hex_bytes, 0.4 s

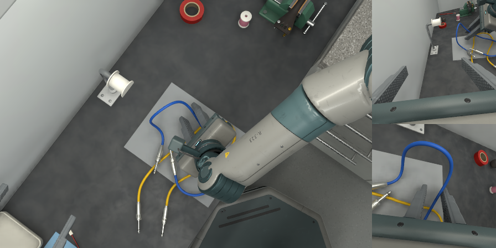R 25 912 178, -20 77 61, 63 -38 68, 33. L -271 759 -30, 32 47 82, 90 12 -42, 128. Camera 952, 1 99 17, 100 -1 0

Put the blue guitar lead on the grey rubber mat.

82F81B78D7FF7F77FF9D6800800800800800800000
